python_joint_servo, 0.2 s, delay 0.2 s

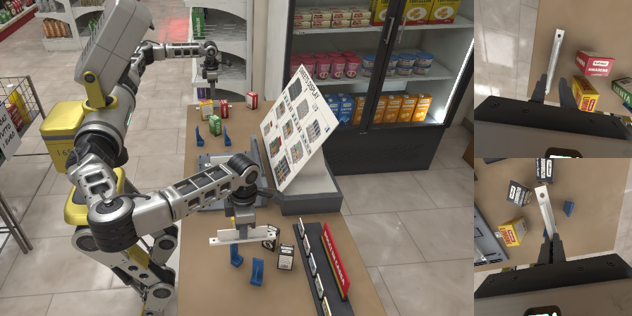R joints 118 66 -116 101 -80 88 31, 429 -349 143, 0 -1 -100, 3 -100 1, 3. L joints 119 85 -121 80 -87 88 -4, 379 563 91, 0 0 -100, 3 -100 0, 24. Torso joints 405. Base. Camera 368 -940 844, 6 79 -61, 100 -9 -1
right.servo_j([2.067, 1.148, -2.022, 1.770, -1.389, 1.542, 0.548])
right.gripper.move(0.003)
left.servo_j([2.068, 1.482, -2.113, 1.403, -1.518, 1.528, -0.066])
left.gripper.move(0.024)
torso.move(0.405)
base.move(0.000, 0.000, 0.000)

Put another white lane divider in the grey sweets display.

right.servo_j([2.040, 0.961, -1.993, 1.969, -1.342, 1.449, 0.921])
right.gripper.move(0.000)
left.servo_j([2.053, 1.485, -2.120, 1.401, -1.522, 1.505, -0.070])
